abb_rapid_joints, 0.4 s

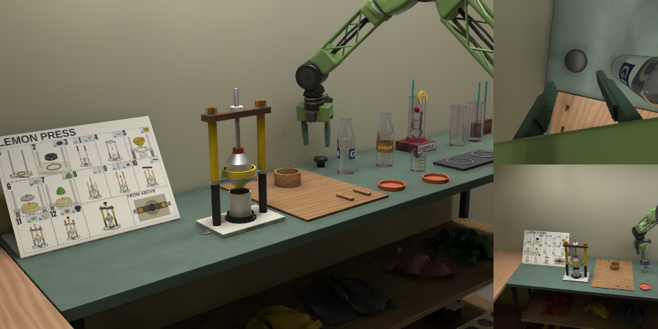R joints 18 39 93 -13 47 90, 854 -307 87, -2 -17 -98, -99 15 0, 65. Torso joints 560. Base. Camera 462 1616 536, 31 -92 -25, -95 -31 -3
MoveAbsJ [18.3,39.0,92.9,-13.4,47.2,89.5], vmax, fine, tool0;
g_MoveTo 64.9;
Set_torso [559.5];
Set_base [0.0,0.0,0.0];

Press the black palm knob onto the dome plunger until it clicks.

Set_base [1.0,0.1,-1.7];
